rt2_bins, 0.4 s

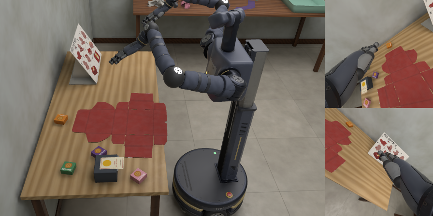R 355 -482 1189, 0 0 -100, 100 0 0, 31, tips 57 102 76, 27 144 96, 4 153 102, -17 145 98, -40 121 88. L 556 -24 1189, 0 0 -100, -100 0 0, 28, tips 54 -104 74, 26 -141 100, 5 -154 102, -18 -145 98, -40 -122 85. Base. Camera 607 1453 2069, -12 -77 -62, -99 12 4

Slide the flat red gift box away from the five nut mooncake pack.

0 128 128 128 128 128 128 174 128 128 126 128 129 127 128 128 128 128 128 128 128 128 128 133 129 123 129 132 112 180 128 128 128 128 128 128 128 128 128 128 128 128 128 128 128 128 128 128
